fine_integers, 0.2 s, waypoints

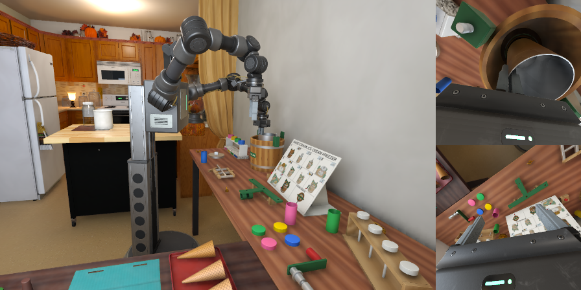R 495 -396 412, 0 0 -100, 0 100 0, 110. L 622 230 209, 0 0 -100, 71 -70 0, 4. Base. Camera 385 -1447 519, -3 97 -22, 100 4 3
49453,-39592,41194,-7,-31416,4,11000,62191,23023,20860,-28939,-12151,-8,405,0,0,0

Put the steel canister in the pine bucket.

49383,-39617,41209,-7,-31419,2,11000,62206,23022,18941,-29002,-12168,-52,0,2,0,-4
